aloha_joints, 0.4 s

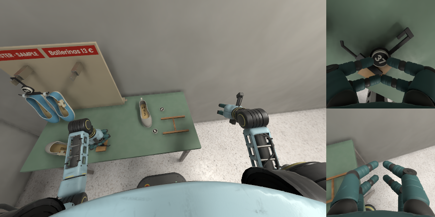R joints -23 21 20 137 15 -74 109, 426 -391 202, 68 -21 -70, -31 -95 0, 8, tips 19 -12 131, 19 12 131, -19 13 131, -19 -12 131. L joints -1 12 9 98 12 -98 120, 397 339 17, 2 1 -100, 60 -80 0, 22, tips 19 18 107, 19 -20 107, -19 -7 103, -19 7 103. Torso joints 666. Base. Camera 121 -12 688, 58 -7 -81, -12 -99 0
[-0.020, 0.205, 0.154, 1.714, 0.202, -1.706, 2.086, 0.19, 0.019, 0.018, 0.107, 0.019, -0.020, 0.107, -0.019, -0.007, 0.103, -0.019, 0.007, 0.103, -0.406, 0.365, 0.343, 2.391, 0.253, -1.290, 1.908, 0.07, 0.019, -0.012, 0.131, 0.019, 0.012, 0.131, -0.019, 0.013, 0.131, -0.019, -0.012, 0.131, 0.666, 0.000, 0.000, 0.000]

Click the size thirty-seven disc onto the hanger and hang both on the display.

[-0.005, 0.211, 0.169, 1.782, 0.216, -1.808, 2.086, 0.06, 0.019, 0.008, 0.102, 0.019, -0.003, 0.098, -0.019, -0.004, 0.101, -0.019, 0.005, 0.101, -0.406, 0.366, 0.346, 2.393, 0.256, -1.293, 1.908, 0.07, 0.019, -0.012, 0.131, 0.019, 0.013, 0.131, -0.019, 0.013, 0.131, -0.019, -0.013, 0.131, 0.665, 0.000, 0.000, 0.000]
